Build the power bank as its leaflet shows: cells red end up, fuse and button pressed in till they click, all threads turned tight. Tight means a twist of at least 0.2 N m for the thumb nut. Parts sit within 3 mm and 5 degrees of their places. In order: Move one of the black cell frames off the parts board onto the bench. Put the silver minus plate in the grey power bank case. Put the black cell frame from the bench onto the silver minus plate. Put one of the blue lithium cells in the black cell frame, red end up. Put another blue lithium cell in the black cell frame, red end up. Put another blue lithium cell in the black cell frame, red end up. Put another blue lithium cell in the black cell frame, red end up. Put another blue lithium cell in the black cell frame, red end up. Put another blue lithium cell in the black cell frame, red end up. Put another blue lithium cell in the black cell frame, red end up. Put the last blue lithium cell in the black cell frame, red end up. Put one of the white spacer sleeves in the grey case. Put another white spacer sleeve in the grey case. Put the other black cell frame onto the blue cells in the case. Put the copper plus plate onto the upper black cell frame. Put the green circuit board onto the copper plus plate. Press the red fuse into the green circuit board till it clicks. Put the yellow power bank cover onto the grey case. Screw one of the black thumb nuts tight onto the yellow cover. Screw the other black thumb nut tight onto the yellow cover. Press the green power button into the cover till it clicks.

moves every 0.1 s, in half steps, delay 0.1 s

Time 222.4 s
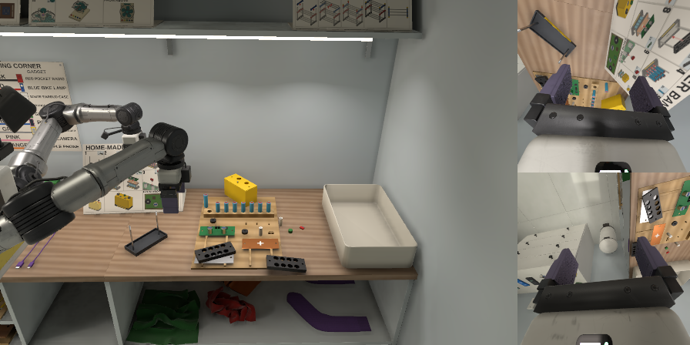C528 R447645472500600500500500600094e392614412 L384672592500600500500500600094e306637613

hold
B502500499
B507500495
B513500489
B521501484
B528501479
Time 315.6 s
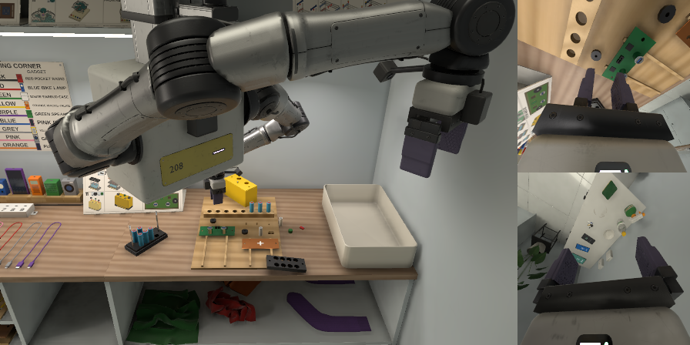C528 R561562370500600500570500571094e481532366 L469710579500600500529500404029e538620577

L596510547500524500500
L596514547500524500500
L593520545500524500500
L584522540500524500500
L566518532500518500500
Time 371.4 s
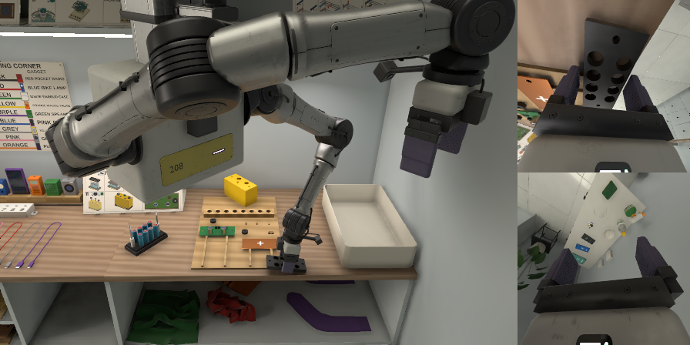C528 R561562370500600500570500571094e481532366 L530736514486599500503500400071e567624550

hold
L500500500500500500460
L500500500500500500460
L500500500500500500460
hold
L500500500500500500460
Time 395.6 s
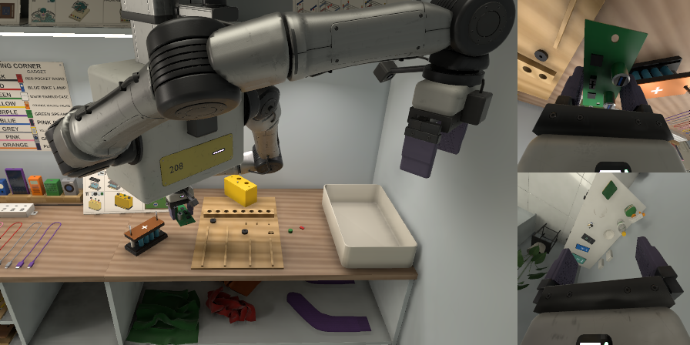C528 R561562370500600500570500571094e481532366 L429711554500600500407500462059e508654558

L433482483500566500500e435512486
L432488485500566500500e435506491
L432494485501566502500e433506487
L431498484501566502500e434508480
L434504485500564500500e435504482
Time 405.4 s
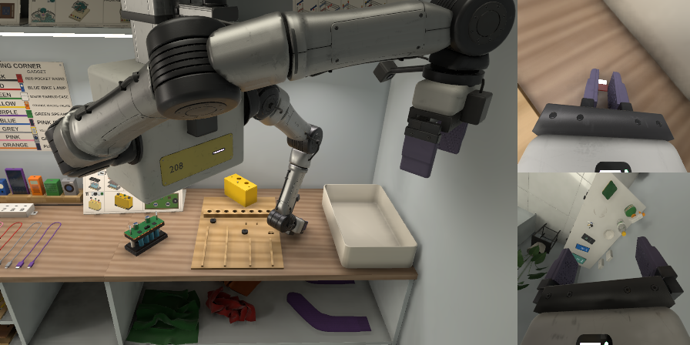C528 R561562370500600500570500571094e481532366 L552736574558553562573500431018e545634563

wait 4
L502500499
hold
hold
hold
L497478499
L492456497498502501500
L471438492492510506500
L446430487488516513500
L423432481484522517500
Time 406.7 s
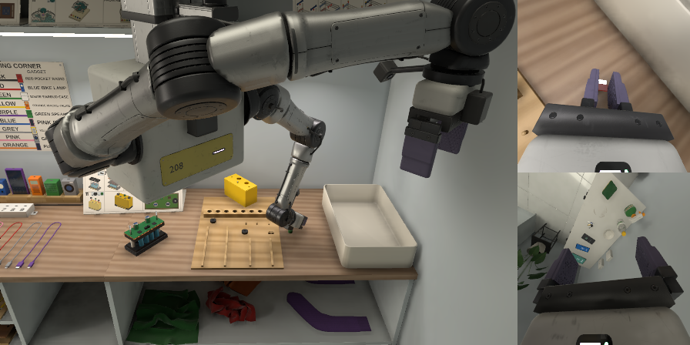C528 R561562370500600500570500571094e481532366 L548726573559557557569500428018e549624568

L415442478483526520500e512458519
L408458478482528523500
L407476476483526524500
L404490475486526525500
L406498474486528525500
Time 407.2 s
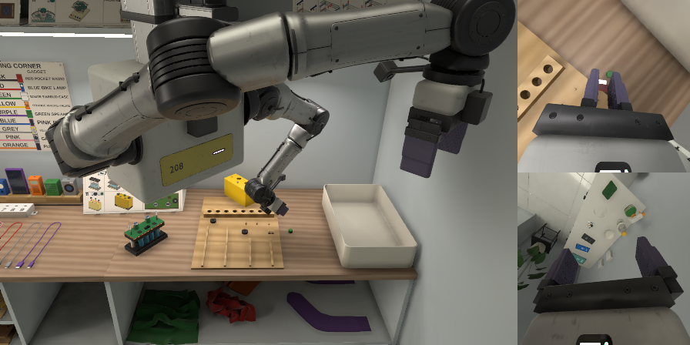C528 R561562370500600500570500571094e481532366 L525715567556575534552500414018e549619572

L407500476486528525500
L405498477489528526500
L405498477490526528500
L405500477492526529500
L405500477492526529500
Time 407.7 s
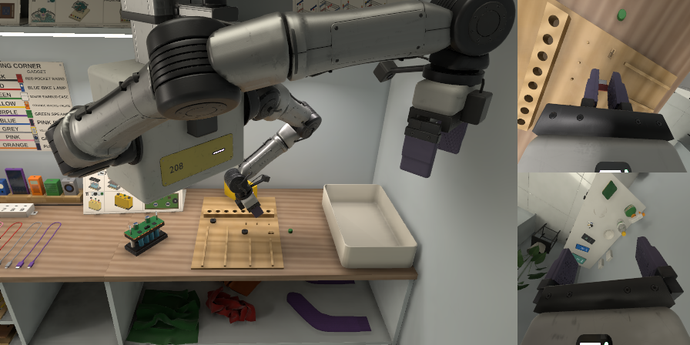C528 R561562370500600500570500571094e481532366 L501714561542590513529500404018e542623573

L403498478494526528500
L404496479495526530500e477528494
L404498479497528529500
L406498479497528529500
L402496480499526530500
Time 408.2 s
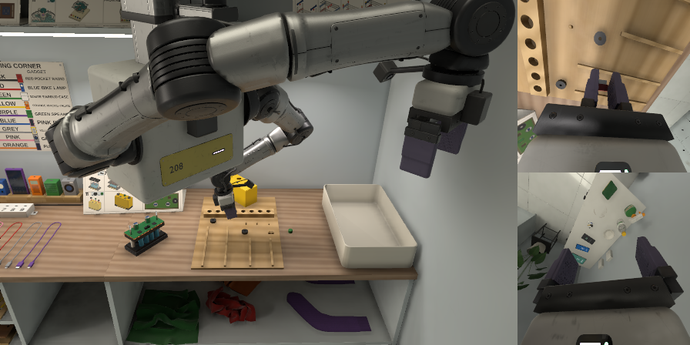C528 R561562370500600500570500571094e481532366 L475714555520598501504500400018e535630572

L403496482502526530500
L405496481504526529500
L405496481504526529500
L403496482506526529500e468542476
L403496482506528529500e464546469
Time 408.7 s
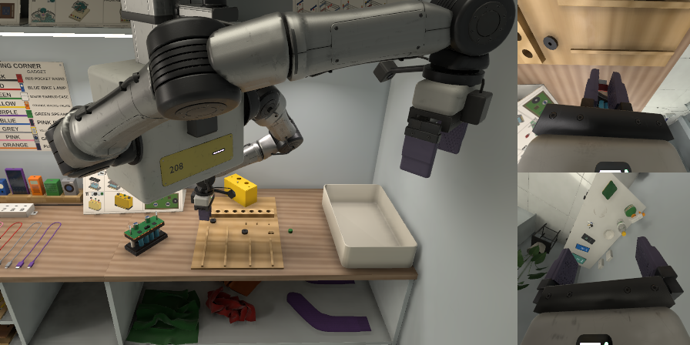C528 R561562370500600500570500571094e481532366 L450713550493600502480500402018e526640569

L405496481507528528500
L404494484510526529500
L404496484512526528500
L406500483514526527500
L407504485514526527500
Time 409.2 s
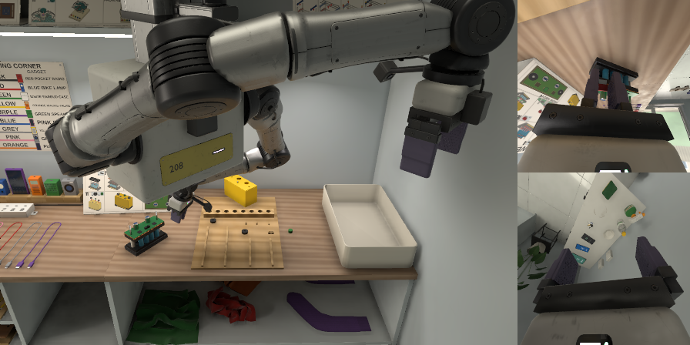C528 R561562370500600500570500571094e481532366 L424712546471595514457500410018e514652559

L410508486515526524500
L418510488514524522500
L441518490510516515500
L467524492507510510500
L487518497
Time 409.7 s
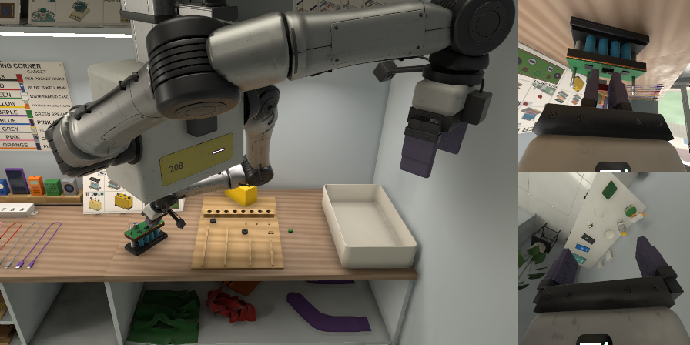C528 R561562370500600500570500571094e481531366 L404715543459586531440500420018e501660548

hold
hold
hold
hold
L498502501
L499506503
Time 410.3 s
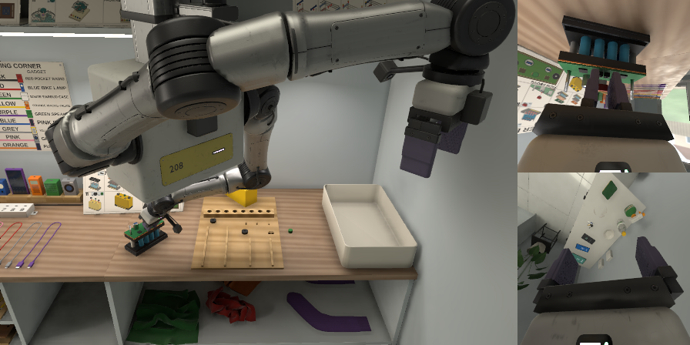C528 R561562370500600500570500571094e481531366 L404716543458585532439500421018e501661547

L498508501
L500508500
L500508500
L500510500
hold
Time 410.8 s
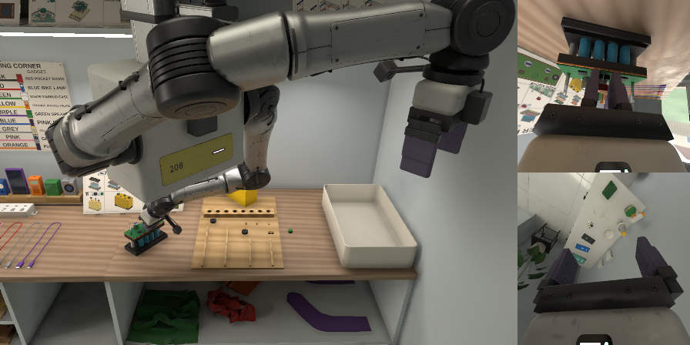C528 R561562370500600500570500571094e481531366 L403717543457584532439500421018e500661547

hold
hold
L502506499
L502502499
L502500499
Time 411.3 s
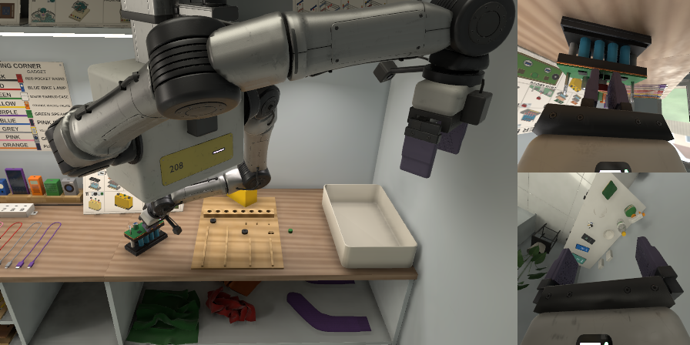C528 R561563370500600500570500571094e481532366 L403717543457584533439500421018e501661547

L502498499
L502500499
L500506500
L500510500
hold
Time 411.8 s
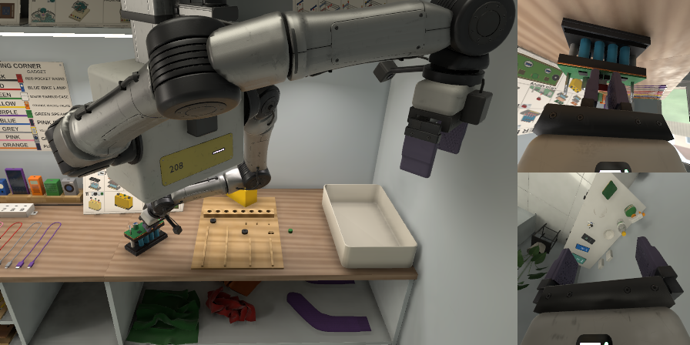C528 R561562370500600500570500571094e481531366 L403718543458585532439500421018e501661547

hold
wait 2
L501502502
L499500503
L497496504
L497498504
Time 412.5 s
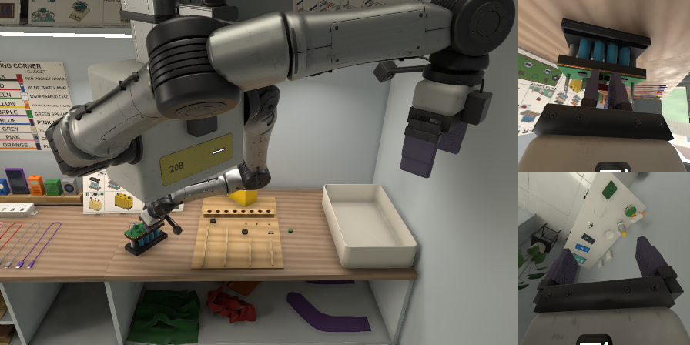C528 R561562370500600500570500571094e481532366 L403718543458585532439500421018e500661547

L496504502
L498508501
L498508501
hold
hold
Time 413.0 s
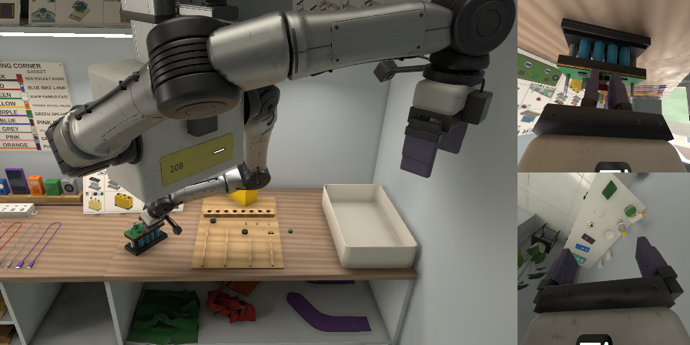C528 R561562370500600500570500571094e481531366 L403718543458585532439500421018e500661547

hold
L499510503
L499514503
L499516503
L499516503
L499518503
L498516501
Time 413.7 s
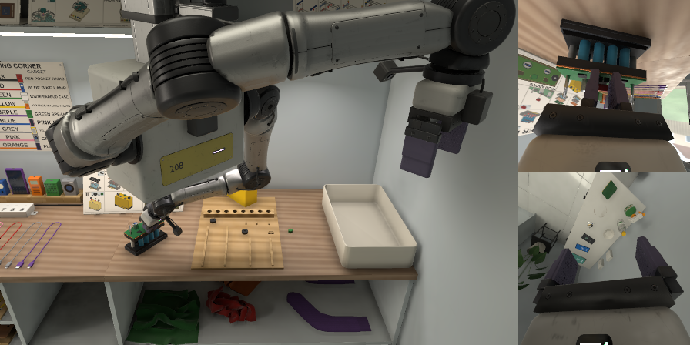C528 R561562370500600500570500571094e481532366 L403719543457584532439500421018e500661546

hold
hold
L499506503
L499500503499500498510
L499500503499500498508
hold
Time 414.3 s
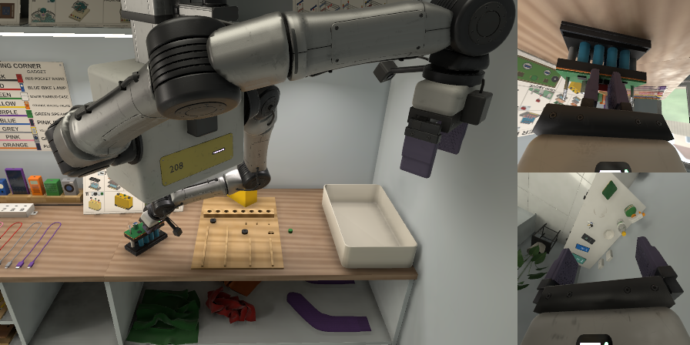C528 R561562370500600500570500571094e481532366 L403719543457585532439500421018e500661547

L498500501
hold
hold
hold
hold
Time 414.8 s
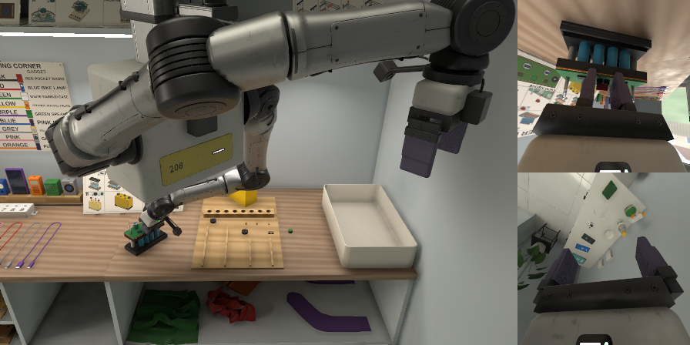C528 R561562370500600500570500571094e481531366 L403719543458585532439500421026e500661547

L500480500
L504460503500500500540
L518444522498502496540
L536440540496502493540
L557452563493504490540e551468546
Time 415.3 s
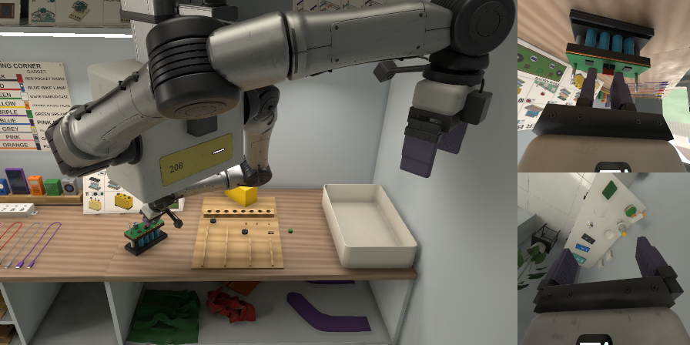C528 R561562370500600500570500571094e481531366 L405711546459586532438500421026e502659550

L572472575490504489540
L579490581490504489540
L579496583492506488540
L579500583491506487540
L580500582489506488540
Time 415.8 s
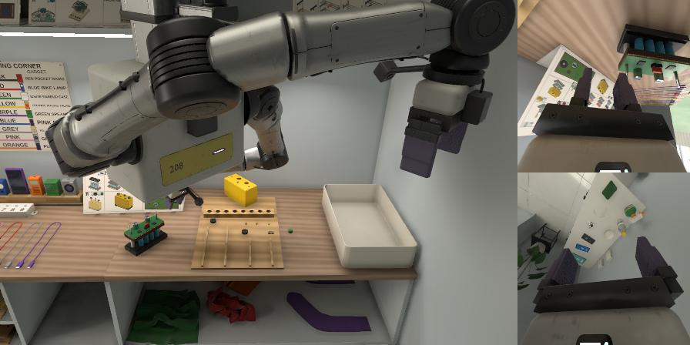C528 R561562370500600500570500571094e481532366 L427705568471592525435500424045e520646564

L580502582489504488540
L580502582489504488500e549452526
L578500582490506489500
L579502581490506489500e537444528
L579500583489504488500e528438533
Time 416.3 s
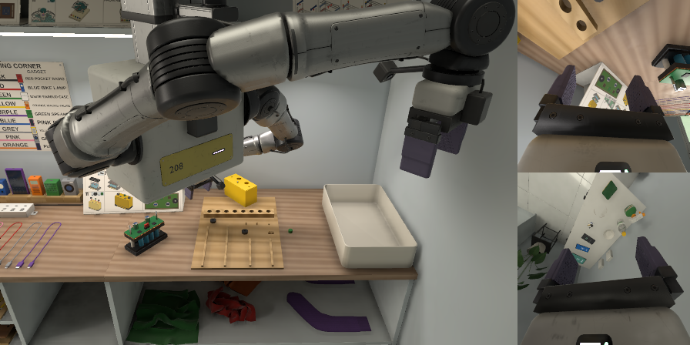C528 R561562370500600500570500571094e481532366 L448705589481597517431500427085e533632572

L580500585489504488500
L580502582490506489500
L581504580490506489500
L579506581489506488500
L578510582489504488500
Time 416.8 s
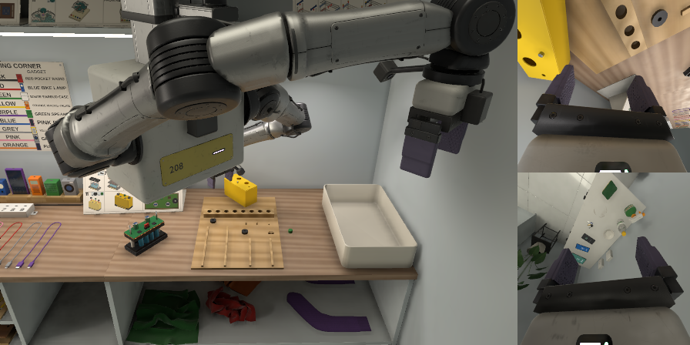C528 R561562370500600500570500571094e481532366 L469706611492599508428500431085e538621577

L576518578490504489500
L570522572491504491500
L553518556492504493500
L537514537495504494500
L519508519
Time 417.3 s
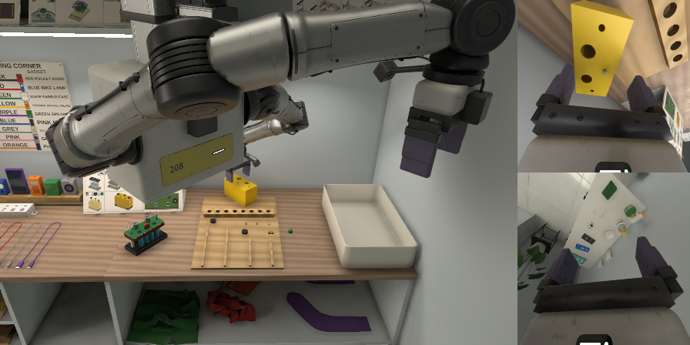C528 R561562370500600500570500571094e481532366 L485711627499600500426500433085e534621578

hold
hold
hold
L500518500
L500536500e482528491
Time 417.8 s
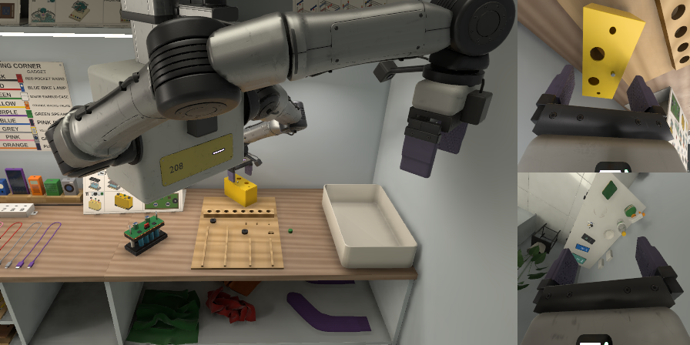C528 R561562370500600500570500571094e481532366 L486712628500600500426500433085e533622578

L499550498
L499554498
L501554502
L501550502
L502522499
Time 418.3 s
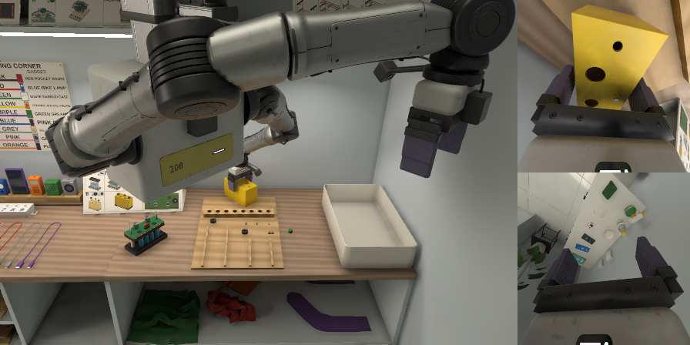C528 R561562370500600500570500571094e481532366 L486726628500600500426500433085e525631575

L500494500
L501476502
L500474500
L500476500
L500484500
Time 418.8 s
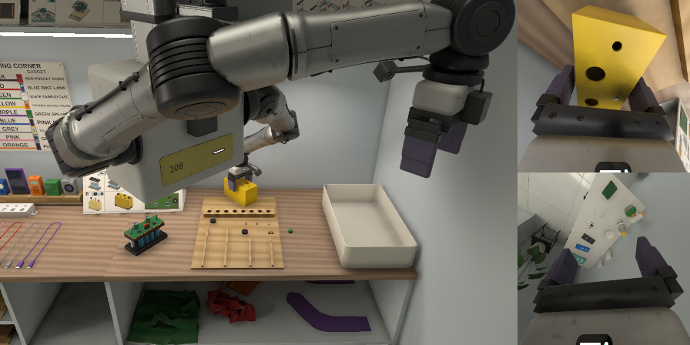C528 R561562370500600500570500571094e481532366 L486722628500600500426500433085e528628576

L500492500
hold
L500500500
L500500500500500500460
L500500500500500500460
L500500500500500500460
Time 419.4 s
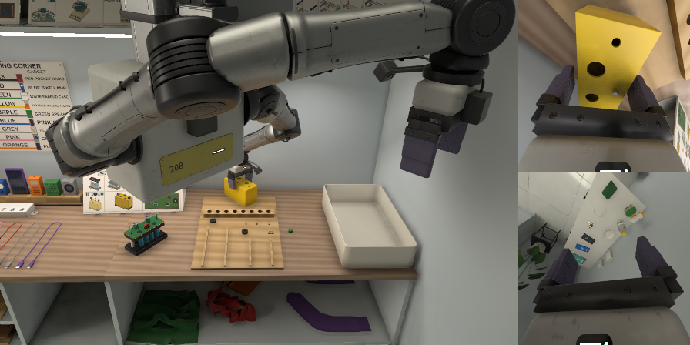C528 R561562370500600500570500571094e481532366 L486720628500600500426500433081e529628576

L500500500500500500460
L500500500500500500460
L500500500500500500490
L500500500500500500490
L500500500500500500490
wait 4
L497480499500498500500
L493460495500496500500
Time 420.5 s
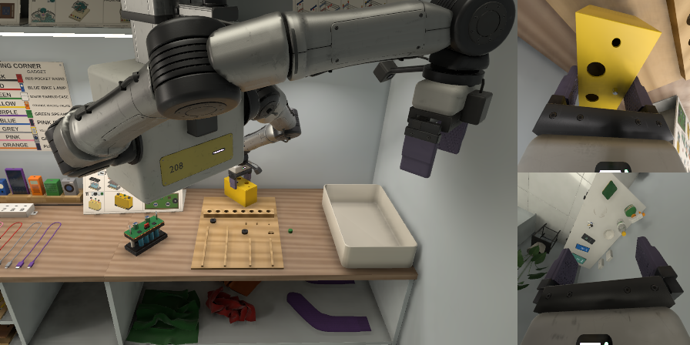C528 R561562370500600500570500571094e481532366 L486720628500600500426500433070e530627577

L473444478500484500500
L449440454498470501500
L424444431498458501500e512482505
L414452420500452500500e497496504
L406462413500448500500
